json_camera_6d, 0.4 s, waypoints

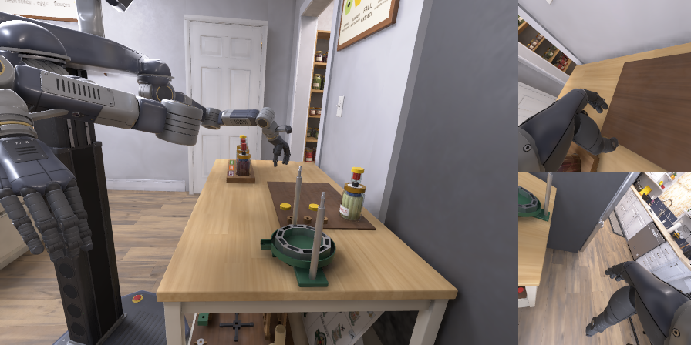R -289 86 353, -5 96 28, 87 18 -46, 96, tips 15 -12 123, 21 106 124, 4 106 125, -13 107 122, -28 104 102. L 101 -46 1142, -5 96 28, -65 18 -74, 58, tips 15 -10 124, 23 -83 125, 6 -83 125, -10 -40 66, -21 -39 59. Base. Camera 406, 5 -96 -28
{"right": {"position": [-0.289, 0.086, 0.353], "rotation": [0.491, -0.221, 0.843, 0.870, 0.178, -0.460], "gripper": 0.096, "thumb": [0.015, -0.012, 0.123], "index": [0.021, 0.106, 0.124], "middle": [0.004, 0.106, 0.125], "ring": [-0.013, 0.107, 0.122], "little": [-0.028, 0.104, 0.102]}, "left": {"position": [0.101, -0.046, 1.142], "rotation": [0.758, 0.224, -0.612, -0.649, 0.181, -0.739], "gripper": 0.058, "thumb": [0.015, -0.010, 0.124], "index": [0.023, -0.083, 0.125], "middle": [0.006, -0.083, 0.125], "ring": [-0.010, -0.040, 0.066], "little": [-0.021, -0.039, 0.059]}, "base": [0.000, 0.000, 0.000]}

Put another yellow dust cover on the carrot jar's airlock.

{"right": {"position": [-0.289, 0.087, 0.353], "rotation": [0.491, -0.222, 0.843, 0.870, 0.179, -0.459], "gripper": 0.096, "thumb": [0.015, -0.012, 0.123], "index": [0.021, 0.106, 0.124], "middle": [0.004, 0.106, 0.125], "ring": [-0.013, 0.107, 0.122], "little": [-0.028, 0.104, 0.102]}, "left": {"position": [0.166, 0.033, 1.037], "rotation": [0.564, 0.263, -0.783, -0.824, 0.120, -0.554], "gripper": 0.058, "thumb": [0.015, -0.011, 0.124], "index": [0.023, -0.083, 0.126], "middle": [0.006, -0.084, 0.125], "ring": [-0.010, -0.040, 0.065], "little": [-0.021, -0.039, 0.059]}, "base": [0.000, 0.000, 0.000]}
